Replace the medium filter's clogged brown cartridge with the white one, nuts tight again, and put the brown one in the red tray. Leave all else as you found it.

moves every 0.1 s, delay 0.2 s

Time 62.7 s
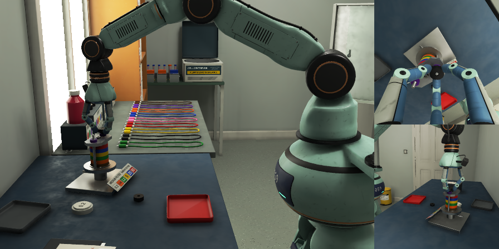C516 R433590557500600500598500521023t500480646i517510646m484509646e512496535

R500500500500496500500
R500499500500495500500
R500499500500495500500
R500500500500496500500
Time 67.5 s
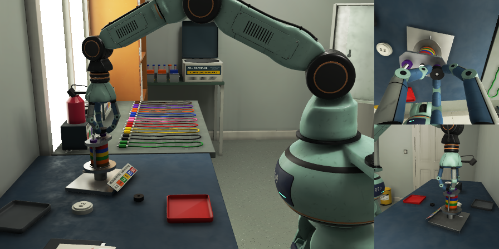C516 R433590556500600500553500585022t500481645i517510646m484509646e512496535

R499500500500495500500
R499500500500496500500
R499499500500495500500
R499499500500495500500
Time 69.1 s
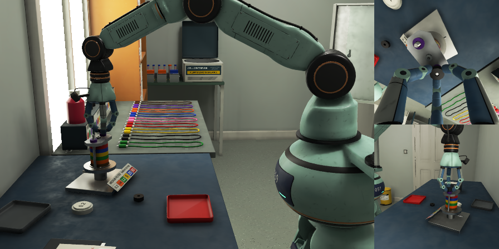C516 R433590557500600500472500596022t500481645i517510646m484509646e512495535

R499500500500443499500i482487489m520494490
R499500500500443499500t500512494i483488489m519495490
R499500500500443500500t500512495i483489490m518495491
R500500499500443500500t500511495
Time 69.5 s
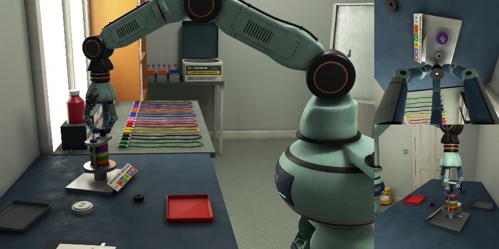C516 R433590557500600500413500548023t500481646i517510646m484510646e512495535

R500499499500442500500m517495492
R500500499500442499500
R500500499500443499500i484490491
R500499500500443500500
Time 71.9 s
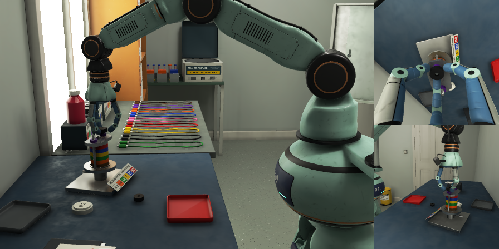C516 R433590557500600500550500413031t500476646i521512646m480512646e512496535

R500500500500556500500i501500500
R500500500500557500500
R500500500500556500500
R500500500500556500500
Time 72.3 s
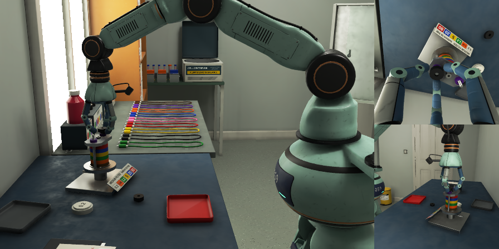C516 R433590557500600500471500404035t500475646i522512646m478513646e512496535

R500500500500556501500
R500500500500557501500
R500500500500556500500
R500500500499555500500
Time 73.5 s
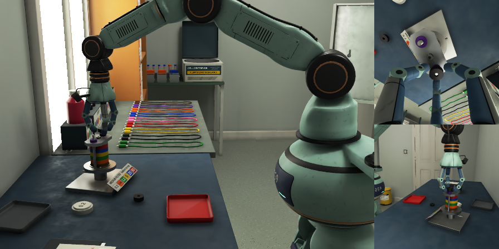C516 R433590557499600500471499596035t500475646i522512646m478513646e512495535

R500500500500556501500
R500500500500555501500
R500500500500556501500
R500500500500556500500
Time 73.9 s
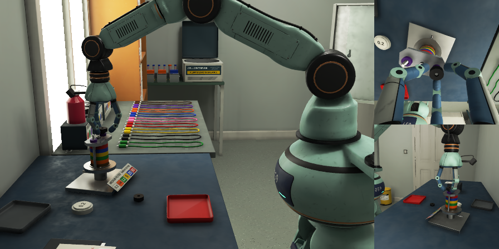C516 R433590557500600500552500585035t500475646i522512646m478513646e512496535

R500500500500552500500
R500500500500532500500
R500500500500510500500
hold
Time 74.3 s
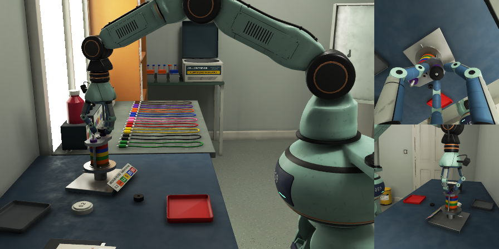C516 R433590557500600500597500524035t500475646i522512646m478513646e512496535

R500500500500500500500
Rt500504500i496498500m504498500
hold
Rm504498500
Rt500504500i496498500m504497500
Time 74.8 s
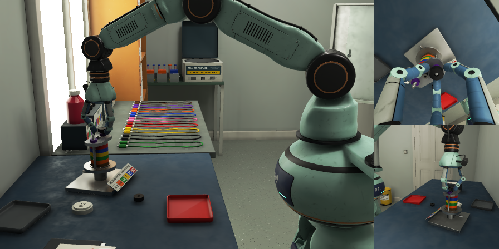C516 R433590557500600500598500520032t500476646i521512646m479512646e512496535

Ri496498500m500499500
Rt500499500i499499500
Rt500503498i494497497m507496497
Rt500508496i490494494m513493494
R500500500500496500500t500508497i491495495m511494495
R499500500500477500500t500508497i490494495m512493494
R499499500500456500500
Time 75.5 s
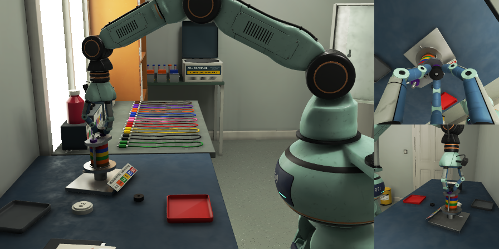C516 R433590557500600500598500520025t500479646i517510646m482510646e512496535

R500499499500447500500
R500499499500444500500t500508496i489492494m514493493
R500499499500444500500t500510496i487491493m515492492
R500499499500443500500t500511495i486490492m517491491
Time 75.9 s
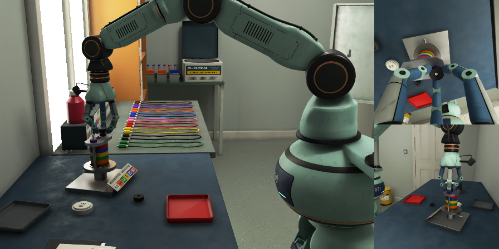C516 R433590557500600500573500569024t500480646i516510646m482510646e512496535

R500499499500443500500
R500499499500445499500
R500499499500444499500t500510496
R500499499500445500500
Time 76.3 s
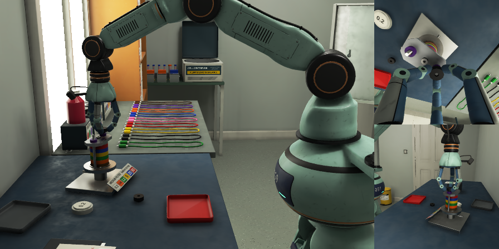C516 R433590557499600500496500600024t500481645i516510646m482510646e512495535

R500499499500444500500
R501499499500443499500
R501499499500444499500
R501499499500444500500
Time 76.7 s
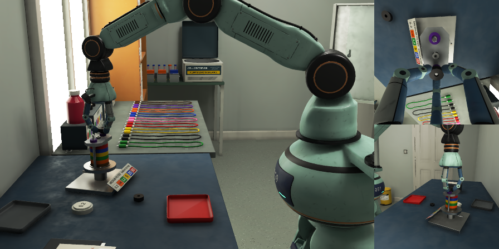C516 R433590557499600500423499564023t500480646i516510646m482510646e512495535

R501499499500445500500
R501499500500443499500
R501499500500444499500
R501499500500444500500
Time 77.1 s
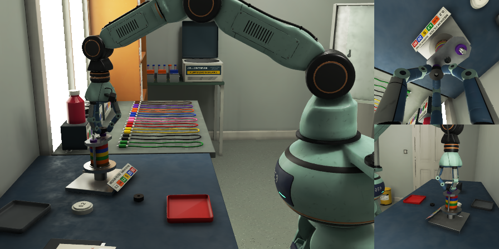C516 R433590557499600500401499484023t500480646i516510646m482510646e512495535

R501499500500444500500
R501499500500445500500
R500499500500444500500t500511495i487489492m517492491
R500499500501443500500
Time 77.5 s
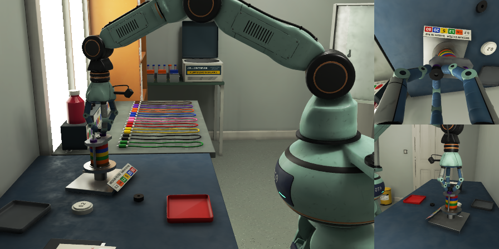C516 R433590557499600500447500415023t500480646i516510646m482510646e512495535

R500499500501443500500
R500499500500446499500
R500499501500454499500
R500499501500467500500
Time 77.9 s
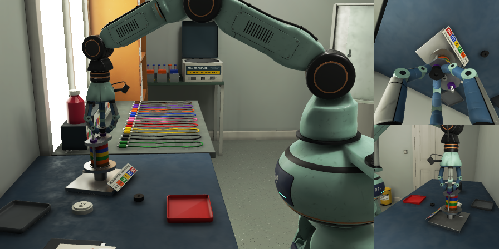C516 R433590557499600500528500404023t500480646i517509646m483510646e512495535

R500499500500481500500t500509496i489491494m513493493
Rt500508497i491492495m512494495
Rt500507497i491493495m511494495
hold
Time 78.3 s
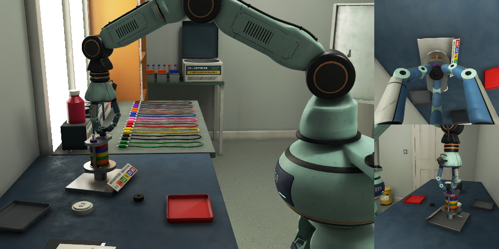C516 R433590557500600500572500431023t500480646i517509646m483510646e512496535

Rt500506497i493495496m508495496
R500500501500501501500t500502499i498498499m503498499
R500500501500502501500t500499500i501500500m499501500
R500499500500503500500t500497500i503501500m497502500
R500500500500505499500t500496500i503502500m497502500
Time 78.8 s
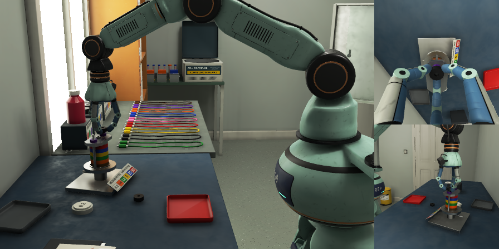C516 R433590557499600500572501431025t500480646i518510646m482511647e512495535

R500500500500513500500
R500500500500524500500i502502500m498501500
R500500500500538500500i502501500
R500500500500550500500t500499501m499500500
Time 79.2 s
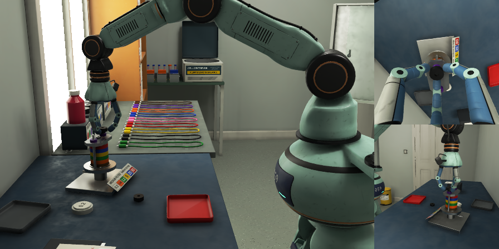C516 R433589557499600500561500420032t500476646i520512646m479513647e512495535

R500500500500555501500
R500500499500556501500
R500500499500555500500
R500500500500557500500
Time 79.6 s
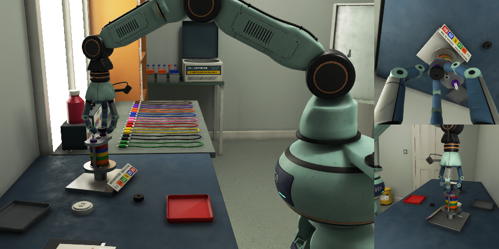C516 R433589557499600500491500400035t500475647i522512646m478513647e512495535

R500500500500555500500
R500499500499555500500
R500499500499556501500
R500500500500557501500
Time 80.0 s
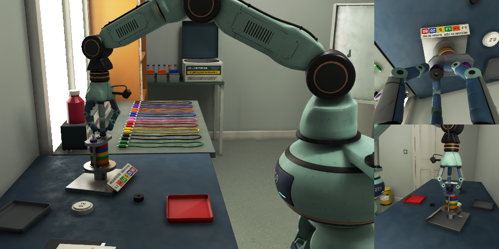C516 R433589557500600500420500441035t500474647i522512646m478513647e512495534

R500500500500556500500
R500500500500555500500
R500500500500556500500
R500500500500556500500
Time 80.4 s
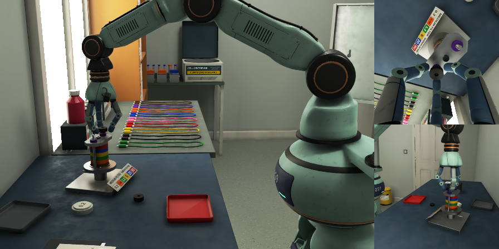C516 R433589557500600500401500511035t500474647i522512646m478513647e512495535

R500500500500556501500
R500500500500555501500
R500500500500556501500
R500500500500556500500
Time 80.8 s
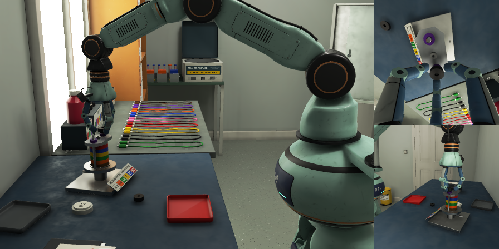C516 R433589557500600500452500587035t500474647i522512646m478513647e512495534

R500500500500556500500
R500500500500555501500
R500500500500556501500
R500500500500555500500
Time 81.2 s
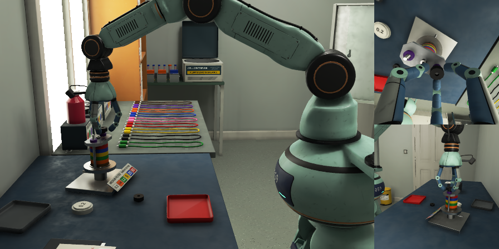C516 R433589557500600500534500594035t500474647i522512646m478513647e512495535

R500500500500556500500
R500500500500552501500
R500500500500532501500
hold
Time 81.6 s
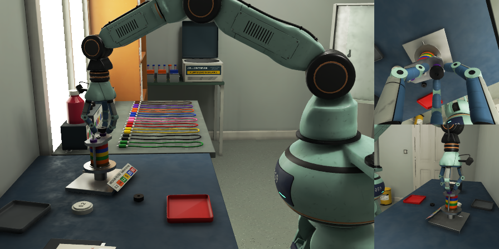C516 R433589557500600500593500537035t500474647i522512646m478513647e512495535

hold
hold
hold
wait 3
Rt500506500i496498500m504497500
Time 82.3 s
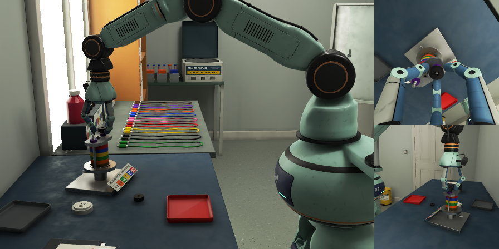C516 R433589557499600500598501520035t500474647i522512646m478513647e512495535

hold
Rt500506500m504497500
Rt500506500i496498500m505498500
Rt500502499i499500500m501500500
Rt500506497i494496497m507496497
Rt500511494i487492493m512492493
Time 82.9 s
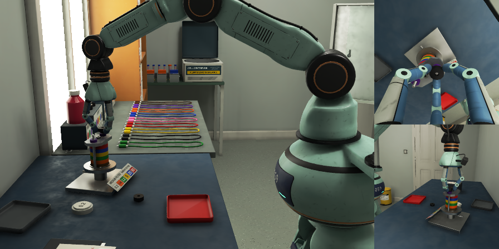C516 R433589557499600500598501520026t500480648i519511647m482511647e512495535

Rt500514493i483490491m517490490
R500500500500488500500i484491492m516491491
R500500500500465499500i485491492m515491492
R501500499500449499500i486490492
R501500499500445500500
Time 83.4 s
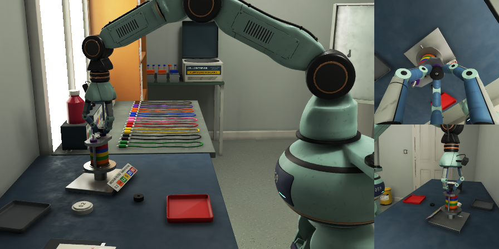C516 R433590557499600500596501527023t500481646i517511646m483510646e512495535

R501499500500444500500
R501499500500443500500
R501500500500444499500
R501500500500444499500
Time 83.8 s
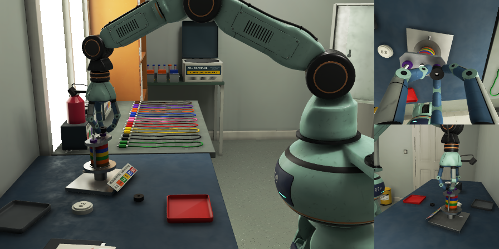C516 R433590557499600500557500582023t500481646i517511646m483510646e512495534

R501499500500444500500
R501499500500444500500
R500500500500445499500
R500500500500444499500
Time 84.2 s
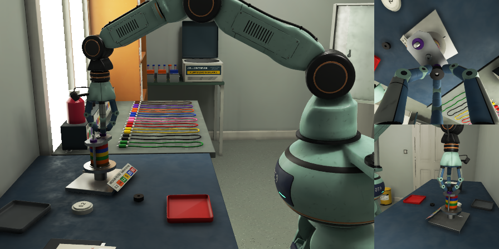C516 R433589557499600500465500594023t500481646i517511646m484510646e512495535

R501499500500443500500
R501499500500445500500
R500500500500444499500i486489492m515490492
R500500500500444499500
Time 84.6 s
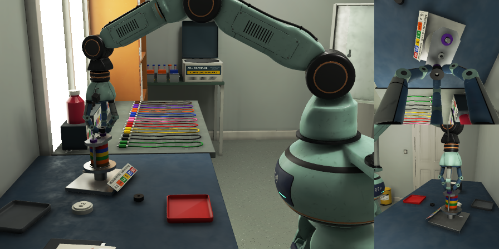C516 R433589557499600500407499536023t500482646i517511646m483510646e512495535

R501499500500444500500
R501499500500444500500
R500500500501443500500
R500500500501444500500
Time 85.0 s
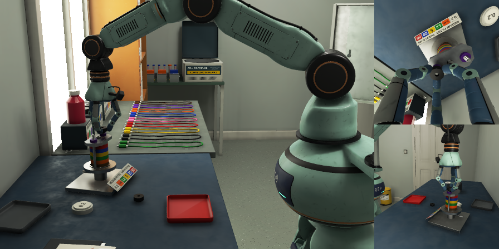C516 R433589557500600500407500464023t500481646i517511646m483510646e512495535

R501499500500444500500
R500499500500445499500i487488492
R500500500500444499500
R500499499500444500500
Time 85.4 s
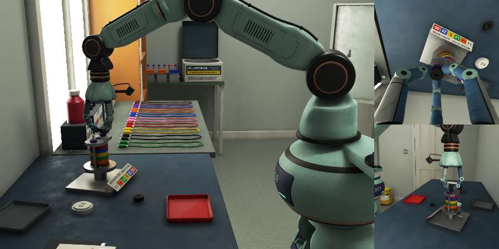C516 R433589557499600500476500403023t500481646i517511646m483510646e512495535

R500499500500450500500
R500500500500459500500
R500500500500474500500
R501499500500488500500
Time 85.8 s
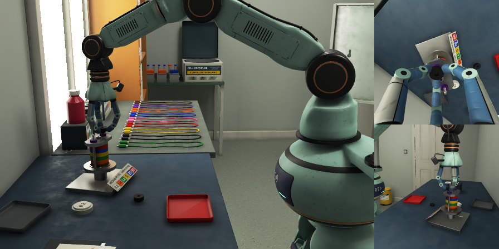C516 R433589557500600500554500416023t500481646i517510646m483510646e512495535

hold
R500500500
hold
hold
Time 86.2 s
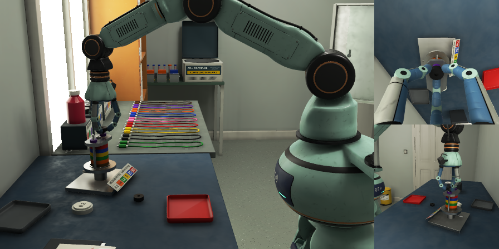C516 R433589557500600500573500431023t500481646i517510646m483510646e512495535

R500500500500501500500t500507497i493494496m508495496
R500500500500503500500t500501500i499500500m500499500
R500500500500503500500t500498500i502501500m498501500
R500500500500504500500t500496500i503502500m496502500
R500500500500513500500i503502500
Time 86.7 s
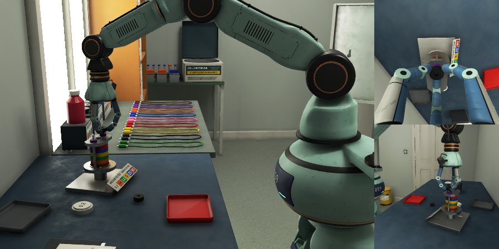C516 R433589557500600500572500430024t500480646i518510646m483510646e512495535

R500500500500524500500t500497500
R500500500500538500500t500498500m498501500
R500500500500549500500t500498500
R500500500500555500500
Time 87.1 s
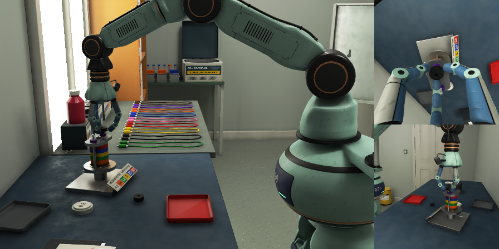C516 R433589557500600500555500417032t500476647i521512646m479512646e512495535

R500500500500556500500i501500500m499501500
R500500500500557500500
R500500500500556500500
R500500500500555500500
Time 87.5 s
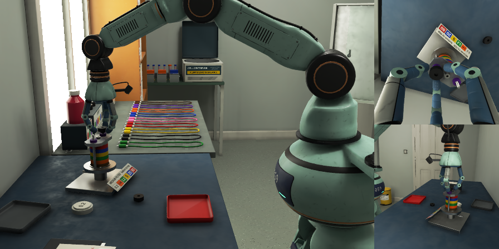C516 R433589557500600500480500402035t500474647i522513646m478512646e512495535

R500500500500556501500
R500500500500556501500
R501500500500557500500
R501500500500555500500
